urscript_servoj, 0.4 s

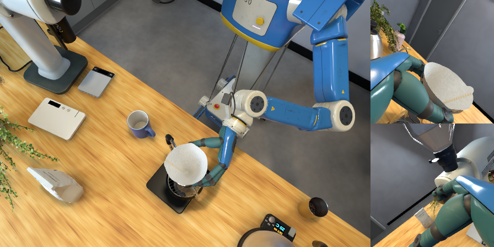R joints 74 85 -5 127 -100 90 -51, 458 -200 569, 62 69 -37, 73 -68 -4, 96, tips 15 -12 123, 21 106 124, 4 106 125. L joints 40 49 -25 110 10 -68 135, 714 220 266, 81 -51 -31, -51 -86 6, 78, tips 15 -1 125, 21 -96 126, 6 -91 125. Torso joints 666. Base. Camera 838 318 872, -30 -28 -91, -67 74 -1
servoj([1.2830, 1.4916, -0.0952, 2.2170, -1.7481, 1.5741, -0.8815]) # right
rq_move(0) # right
set_thumb([0.015, -0.012, 0.123]) # right
set_index([0.021, 0.106, 0.124]) # right
set_middle([0.004, 0.106, 0.125]) # right
servoj([0.6981, 0.8590, -0.4330, 1.9279, 0.1789, -1.1937, 2.3513]) # left
rq_move(49) # left
set_thumb([0.015, -0.001, 0.125]) # left
set_index([0.021, -0.096, 0.126]) # left
set_middle([0.006, -0.091, 0.125]) # left
set_torso([0.666])
set_base([0.000, 0.000, 0.0000])

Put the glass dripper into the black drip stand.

servoj([1.2874, 1.4879, -0.1022, 2.2141, -1.7517, 1.5746, -0.8824]) # right
servoj([0.6948, 0.8559, -0.4334, 1.9207, 0.1839, -1.1893, 2.3532]) # left
rq_move(56) # left
set_index([0.021, -0.096, 0.127]) # left
